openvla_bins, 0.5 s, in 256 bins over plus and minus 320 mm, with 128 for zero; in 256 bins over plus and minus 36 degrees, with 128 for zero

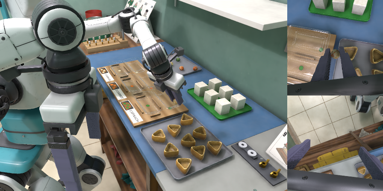R -113 120 465, 1 84 55, 9 -55 83, 128. L 127 16 918, 36 53 77, 70 39 -59, 23. Base. Camera 616, -1 -84 -55

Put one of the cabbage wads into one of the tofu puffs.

128 128 128 128 128 128 255 127 146 110 128 128 128 45 128 128 128
